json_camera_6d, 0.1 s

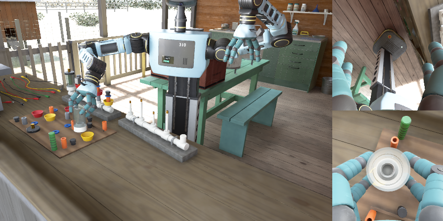R -368 7 1078, -26 93 -24, -93 -17 33, 36, tips 19 -25 130, 19 27 131, -19 28 131, -19 -27 131. L 305 -208 1020, -3 92 40, -93 13 -35, 112, tips 19 66 131, 19 -66 131, -19 -66 131, -19 66 131. Base. Camera 1465, 3 -92 -40
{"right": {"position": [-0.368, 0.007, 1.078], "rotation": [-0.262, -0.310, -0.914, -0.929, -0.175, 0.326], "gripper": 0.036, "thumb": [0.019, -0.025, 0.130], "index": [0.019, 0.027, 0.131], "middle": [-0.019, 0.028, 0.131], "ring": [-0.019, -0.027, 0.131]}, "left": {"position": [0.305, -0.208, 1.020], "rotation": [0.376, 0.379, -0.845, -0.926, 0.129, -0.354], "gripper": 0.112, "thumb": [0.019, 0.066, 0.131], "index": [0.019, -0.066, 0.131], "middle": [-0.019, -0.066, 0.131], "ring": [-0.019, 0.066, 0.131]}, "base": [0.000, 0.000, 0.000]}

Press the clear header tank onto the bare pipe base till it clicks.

{"right": {"position": [-0.303, 0.005, 1.051], "rotation": [-0.187, -0.288, -0.939, -0.963, -0.137, 0.234], "gripper": 0.021, "thumb": [0.018, -0.002, 0.122], "index": [0.020, -0.011, 0.113], "middle": [-0.018, -0.012, 0.111], "ring": [-0.018, 0.011, 0.113]}, "left": {"position": [0.305, -0.208, 1.020], "rotation": [0.376, 0.380, -0.845, -0.926, 0.128, -0.355], "gripper": 0.112, "thumb": [0.019, 0.066, 0.131], "index": [0.019, -0.066, 0.131], "middle": [-0.019, -0.066, 0.131], "ring": [-0.019, 0.066, 0.131]}, "base": [0.000, 0.000, 0.000]}
